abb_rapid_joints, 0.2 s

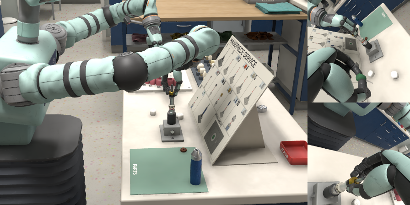R joints 105 47 -79 73 -78 113 54, 496 -83 148, 0 0 -100, -75 66 0, 11, tips 13 28 105, 20 51 105, 5 51 106. L joints 85 71 -46 113 131 -84 18, 455 128 185, 0 0 -100, -34 94 0, 4, tips 15 -27 90, 16 -48 92, 5 -38 54. Torso joints 209. Base. Camera 366 -1280 642, 6 91 -40, 100 -6 0
T_ROB_R: MoveAbsJ [105.4,47.1,-78.8,72.6,-77.6,113.0,54.1], vmax, fine, tool0;
T_ROB_R: g_MoveTo 10.8;
T_ROB_R: Set_thumb [12.9,27.6,104.8];
T_ROB_R: Set_index [20.0,50.9,104.9];
T_ROB_R: Set_middle [4.6,51.2,105.7];
T_ROB_L: MoveAbsJ [84.6,71.2,-46.1,113.5,131.4,-83.7,18.1], vmax, fine, tool0;
T_ROB_L: g_MoveTo 3.5;
T_ROB_L: Set_thumb [14.9,-26.8,90.1];
T_ROB_L: Set_index [15.7,-48.0,91.5];
T_ROB_L: Set_middle [5.4,-37.8,54.1];
Set_torso [209.4];
Set_base [0.0,0.0,0.0];

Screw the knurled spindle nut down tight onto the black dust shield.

T_ROB_R: MoveAbsJ [110.5,40.8,-86.7,64.7,-83.3,128.6,25.4], vmax, fine, tool0;
T_ROB_R: g_MoveTo 12.3;
T_ROB_R: Set_thumb [13.0,26.5,104.8];
T_ROB_R: Set_index [20.0,51.7,104.8];
T_ROB_R: Set_middle [4.6,52.6,105.7];
T_ROB_L: MoveAbsJ [84.6,71.2,-46.1,113.4,131.4,-83.7,18.0], vmax, fine, tool0;
T_ROB_L: g_MoveTo 0.0;
T_ROB_L: Set_thumb [15.3,-29.9,89.1];
T_ROB_L: Set_index [16.0,-43.7,89.2];
T_ROB_L: Set_middle [5.4,-37.3,54.4];
